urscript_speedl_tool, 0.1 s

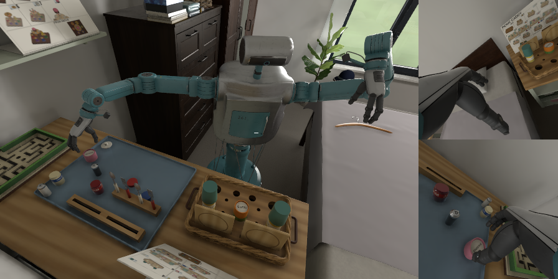R -537 665 693, 1 100 0, -65 0 -76, 68, tips 15 5 125, 21 88 126, 4 88 125. L 556 384 624, 0 100 0, 3 0 100, 96, tips 15 12 123, 21 -106 124, 4 -106 125. Base. Camera 778, 3 66 75, 100 -4 0

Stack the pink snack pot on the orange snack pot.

speedl(in_tool([-0.035, 0.003, 0.089, 0.00, 0.00, 0.00]), a=5) # right
rq_move(74) # right
set_thumb([0.000, 0.000, 0.000]) # right
set_index([0.000, 0.000, 0.000]) # right
set_middle([0.000, 0.000, 0.000]) # right
speedl(in_tool([0.000, 0.000, 0.000, 0.00, 0.00, 0.00]), a=5) # left
rq_move(0) # left
set_thumb([0.000, 0.000, 0.000]) # left
set_index([0.000, 0.000, 0.000]) # left
set_middle([0.000, 0.000, 0.000]) # left
set_base([0.000, 0.000, 0.00])
